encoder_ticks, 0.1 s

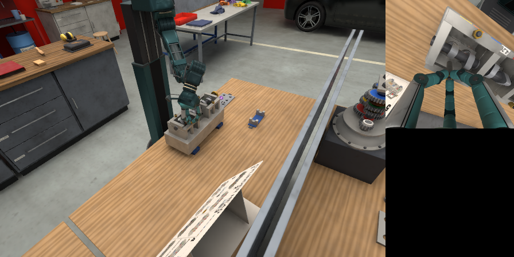R joints 37 53 72 -33 -99 -136, 500 -386 181, 0 0 -100, 6 100 0, 7, tips 0 -11 153, 8 5 152, -12 7 152. Torso joints 650. Base. Camera 979 -1013 799, -46 61 -65, 83 56 -6
2465,2654,2868,1672,922,499,7,0,-11,153,8,5,152,-12,7,152,650,0,0,2048

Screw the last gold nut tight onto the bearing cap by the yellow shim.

2456,2680,2807,1625,896,593,24,0,15,136,-21,-12,127,19,-11,128,650,0,0,2048
